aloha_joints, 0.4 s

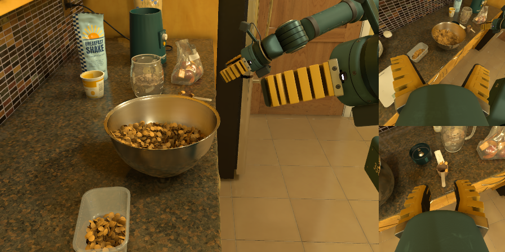R joints 99 59 87 132 41 -49 74, 498 -437 138, 79 -22 -57, -26 -96 0, 46. L joints -8 -10 -10 135 65 31 64, 446 138 340, 60 -65 -46, -77 -63 -10, 87. Torso joints 167. Camera 563 569 520, 4 -87 -49, -100 -4 -1
[-0.137, -0.173, -0.183, 2.360, 1.132, 0.532, 1.115, 1.00, 1.736, 1.027, 1.524, 2.299, 0.714, -0.853, 1.291, 0.53, 0.167]

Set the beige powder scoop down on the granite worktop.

[-0.137, -0.174, -0.182, 2.360, 1.132, 0.532, 1.116, 1.00, 1.745, 1.016, 1.536, 2.307, 0.725, -0.851, 1.292, 0.52, 0.167]
